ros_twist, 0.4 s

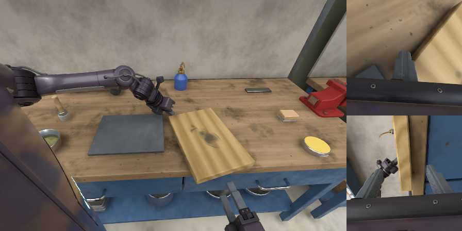R 420 -109 15, 60 80 0, 0 0 -100, 76. L 579 253 30, 57 -17 -80, 12 -95 29, 0. Camera 143 -124 502, 58 49 -64, 66 -75 2

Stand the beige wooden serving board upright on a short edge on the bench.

right_twist: {linear: {x: 0.000, y: 0.000, z: 0.000}, angular: {x: 0.00, y: 0.00, z: 0.00}}
right_gripper: {position: 0.076}
left_twist: {linear: {x: -0.065, y: -0.088, z: 0.001}, angular: {x: 0.00, y: 0.00, z: 0.00}}
left_gripper: {position: 0.000}
